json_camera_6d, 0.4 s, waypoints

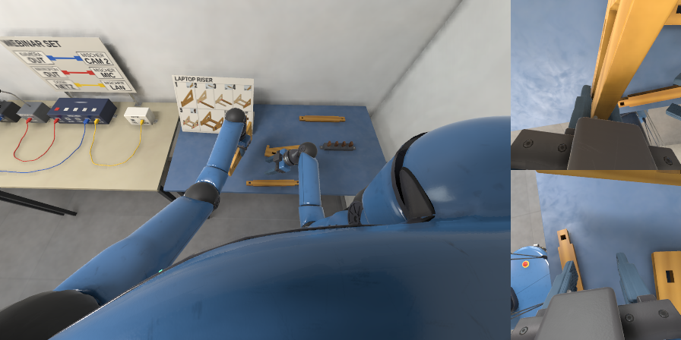R 63 -16 871, -64 26 73, 11 -90 41, 56. L -72 -86 859, 0 47 88, 91 36 -20, 16. Base. Camera 851, 0 -46 -89
{"right": {"position": [0.063, -0.016, 0.871], "rotation": [-0.762, -0.341, -0.550, 0.107, -0.904, 0.414], "gripper": 0.056}, "left": {"position": [-0.072, -0.086, 0.859], "rotation": [0.414, -0.805, 0.426, 0.910, 0.364, -0.196], "gripper": 0.016}, "base": [0.000, 0.000, 0.000]}

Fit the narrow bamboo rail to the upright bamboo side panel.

{"right": {"position": [0.078, 0.048, 0.885], "rotation": [-0.927, -0.164, -0.336, -0.013, -0.885, 0.466], "gripper": 0.056}, "left": {"position": [-0.072, -0.086, 0.859], "rotation": [0.414, -0.806, 0.424, 0.910, 0.365, -0.195], "gripper": 0.000}, "base": [0.000, 0.000, 0.000]}
